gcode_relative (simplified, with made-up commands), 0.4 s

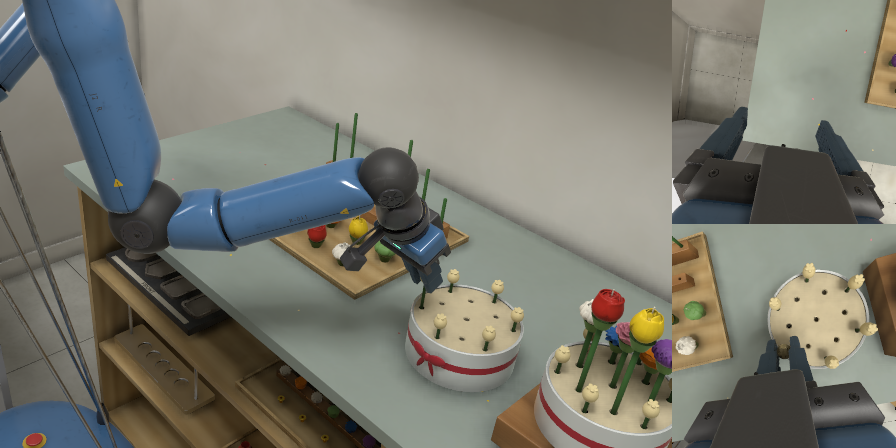R 452 -508 128, 49 -4 -87, -9 -100 0, 17. L 400 238 194, 41 3 -91, -2 -100 -4, 94. Base. Camera -297 -1005 739, 63 58 -52, 71 -70 8

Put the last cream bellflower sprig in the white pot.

T1 G91 G1 X0.5 Y-0.2 Z-27.6 A0.0 B0.0 C0.0 S0.3
